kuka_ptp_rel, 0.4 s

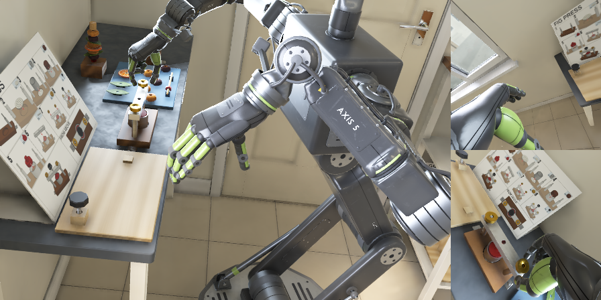R joints 120 85 -124 127 -112 56 -142, 416 -326 125, -1 -1 -100, 98 18 -1, 22, tips 16 21 124, 15 72 125, 6 44 74, -10 41 66, -22 39 59. L joints 100 79 -61 116 87 -94 36, 406 357 325, 0 -1 -100, -100 0 0, 96, tips 15 12 123, 21 -106 124, 4 -106 125, -13 -107 122, -28 -104 102. Torso joints 432. Base. Camera 613 987 806, -28 -78 -56, -96 26 13

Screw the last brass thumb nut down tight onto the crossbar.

R: PTP_REL {A1 -0.37, A2 0.14, A3 0.51, A4 -1.90, A5 5.10, A6 -1.88, A7 -9.22}
R: GRIP(21.3)
